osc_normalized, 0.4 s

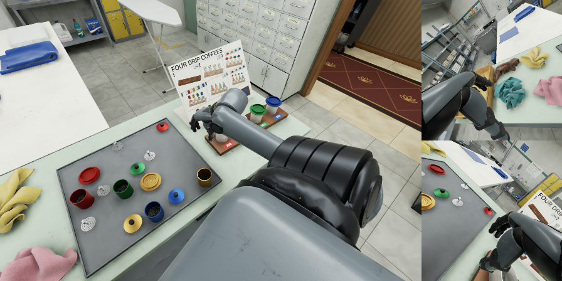R 416 -419 126, 2 0 -100, 100 -7 2, 58, tips 17 9 124, 27 84 125, 6 83 124, -13 40 67. L 429 466 364, 0 0 -100, -98 -19 0, 96, tips 17 13 122, 29 -106 123, 6 -107 125, -18 -107 121. Base. Head -52 50. Camera 97 -60 660, 39 -50 -77, -79 -62 0

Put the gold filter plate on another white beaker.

[0.162, 0.574, -0.080, 0.009, 0.001, 0.374, -0.19, 0.000, 0.000, 0.000, 0.000, 0.000, 0.000, 0.000, 0.000, 0.000, 0.000, 0.000, 0.000, 0.000, 0.000, 0.000, 0.000, 0.000, 0.000, -1.00, 0.000, 0.000, 0.000, 0.000, 0.000, 0.000, 0.000, 0.000, 0.000, 0.000, 0.000, 0.000, 0.000, 0.000, 0.000, 0.000, 0.000]
